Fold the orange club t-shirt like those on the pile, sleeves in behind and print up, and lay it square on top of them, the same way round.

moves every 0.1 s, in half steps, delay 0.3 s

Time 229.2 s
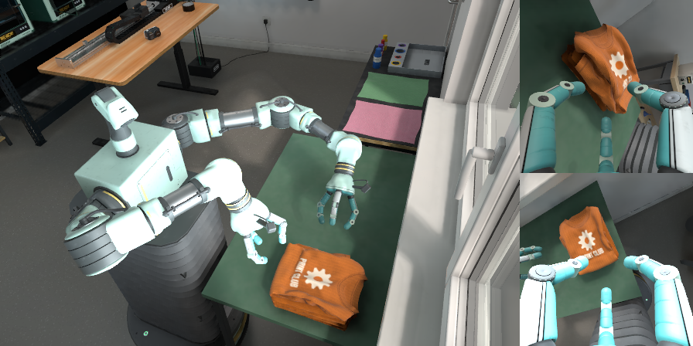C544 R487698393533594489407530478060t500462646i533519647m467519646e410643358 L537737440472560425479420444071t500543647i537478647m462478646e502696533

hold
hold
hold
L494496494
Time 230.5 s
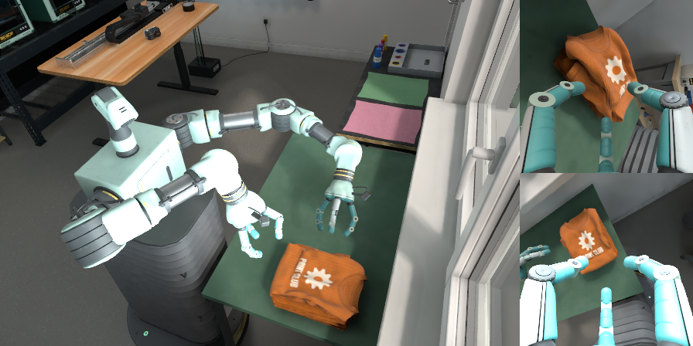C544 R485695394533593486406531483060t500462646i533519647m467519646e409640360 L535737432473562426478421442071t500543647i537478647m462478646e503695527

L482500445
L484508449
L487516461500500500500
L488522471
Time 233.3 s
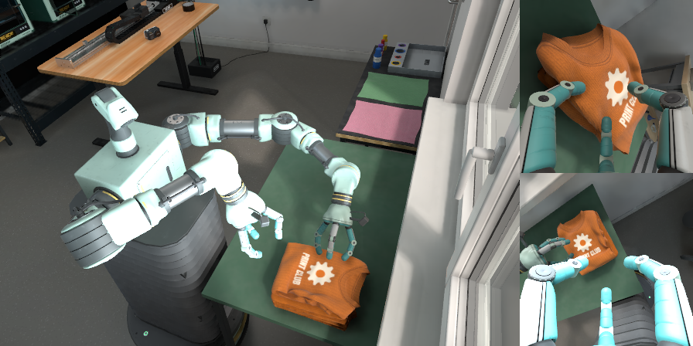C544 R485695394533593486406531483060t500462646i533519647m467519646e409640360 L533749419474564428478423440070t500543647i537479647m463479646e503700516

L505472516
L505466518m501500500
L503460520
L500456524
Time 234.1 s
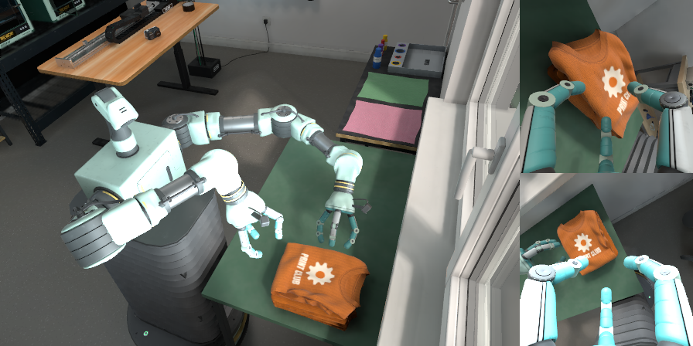C544 R485695394533593486406531483060t500462646i533519647m467519646e409640360 L535740425474564428478423440070t500543647i538479647m463478647e503695520

L494468522
L495476516
L495486508
hold
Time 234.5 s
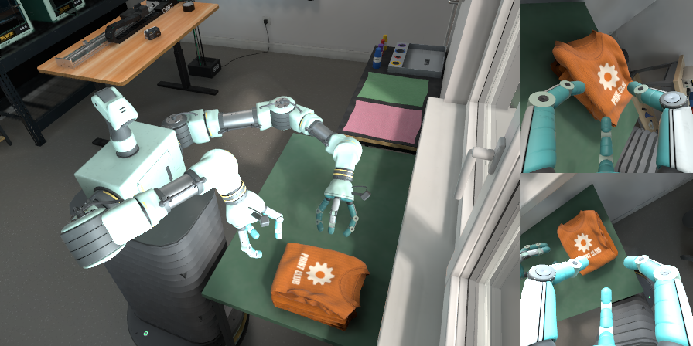C544 R485695394533593486406531483060t500462646i533519647m467519646e409640360 L535733430474564428478423440070t500543647i538479647m463478647e503691526

hold
hold
L494492504502498500500
L489486507504498498500
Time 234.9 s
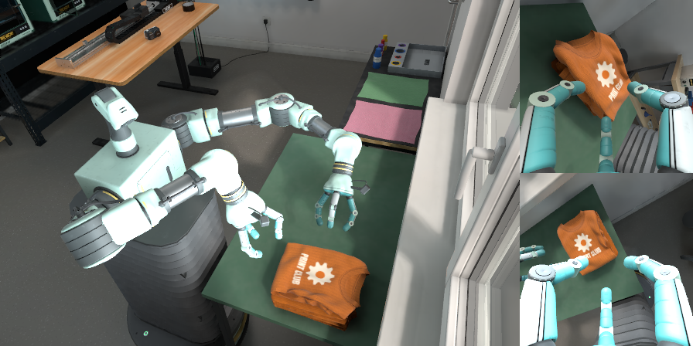C544 R485695394533593486406531483060t500462646i533519647m467519646e409640360 L534730432474564428478423440070t500543647i538479647m463478647e502689528

L485480513506496498500e495474512
L481474517508494497500
L476466522512490497500
L472460524514488497500
L470458528514488497500
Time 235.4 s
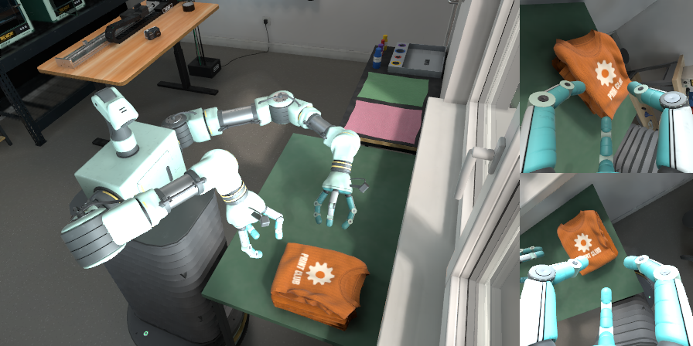C544 R485695394533593486406531483060t500462646i533519647m467519646e409640360 L533729433475565429478424438070t500543647i538479647m463478647e502687529

L470456526514488497500
L470458528516488497500
L470456528516486497500
L470456528516486497500
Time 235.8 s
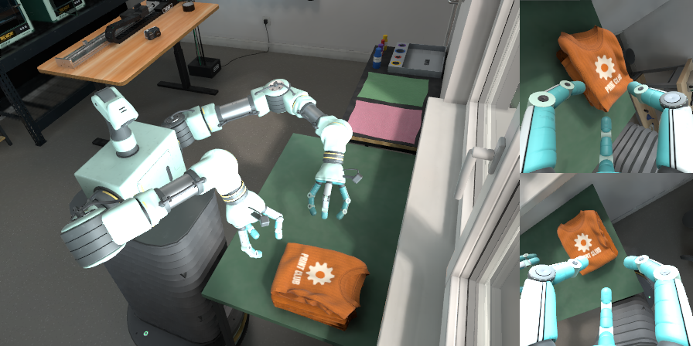C544 R485695394533593486406531483060t500462646i533519647m467519646e409640360 L529723438481571432481430431070t500543647i538479647m463478647e500679535

L470456528514488497500
L468456526516488497500
L470456528516488497500
L470456526516488497500
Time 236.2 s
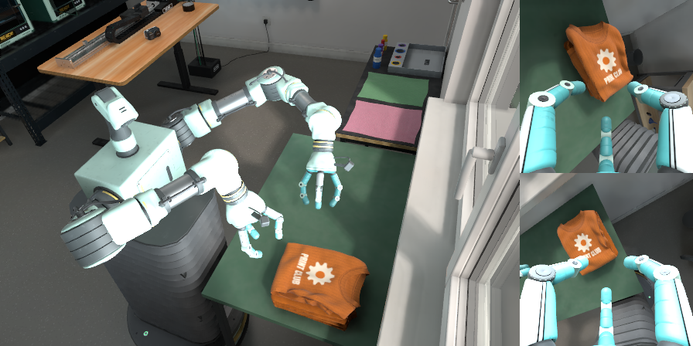C544 R485695394533593486406531483060t500462646i533519647m467519646e409640360 L525716443488578438487437424070t500543647i538479647m463478647e496670541

L470458526514488497500
L472462524512490497500
L478468521512490497500
L483474515510492499500
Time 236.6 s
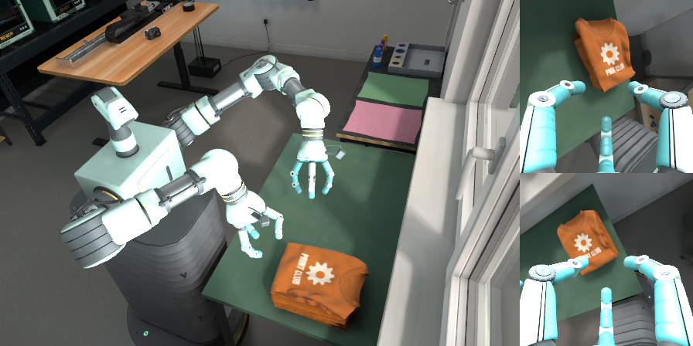C544 R485695394533593486406531483060t500462646i533519647m467519646e409640360 L520708448494583445491445417070t500543647i538479647m463478647e492661544

L487482511
L492488505504498498500
hold
hold
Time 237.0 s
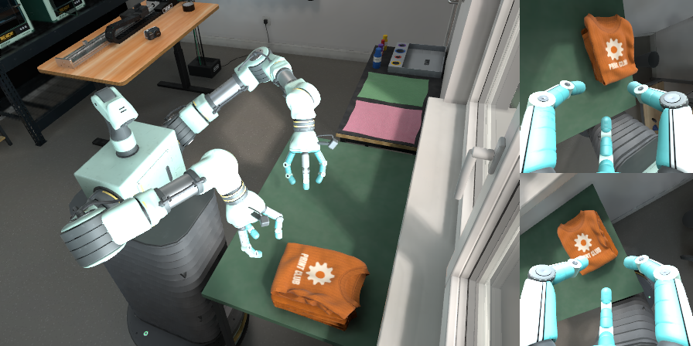C544 R485695394533593486406531483060t500462646i533519647m467519646e409640360 L516703452499587451496451413070t500543647i538479647m463478647e488655545

L496498500
hold
hold
hold
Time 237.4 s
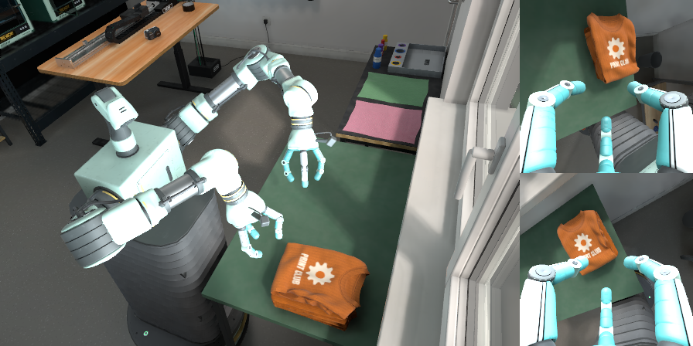C544 R485695394533593486406531483060t500462646i533519647m467519646e409640360 L516701453500588453497453412070t500543647i538479647m463478647e487654545

hold
hold
hold
hold
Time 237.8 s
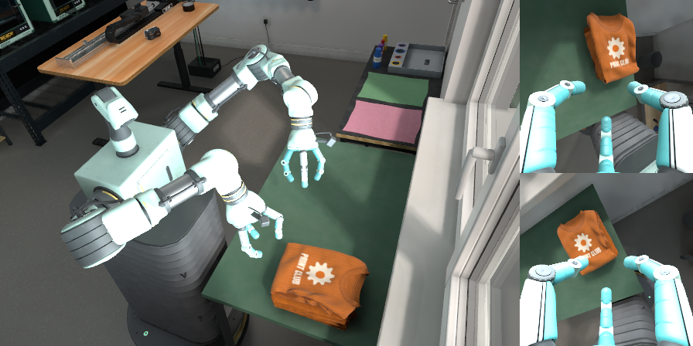C544 R485695394533593486406531483060t500462646i533519647m467519646e409640360 L515702453500588453497453412070t500543647i538479647m463478647e487654545

hold
hold
hold
hold
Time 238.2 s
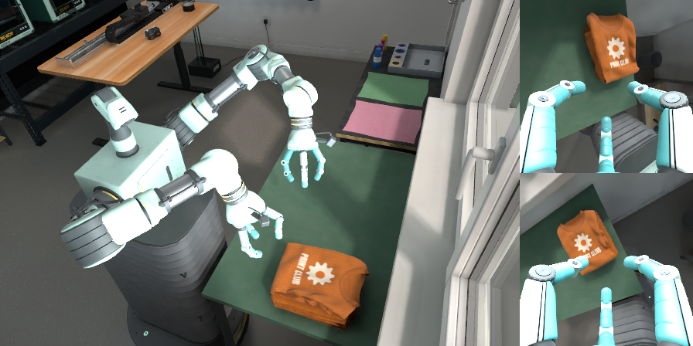C544 R485695394533593486406531483060t500462646i533519647m467519646e409640360 L515702453500588453497453412070t500543647i538479647m463478647e487654545

done
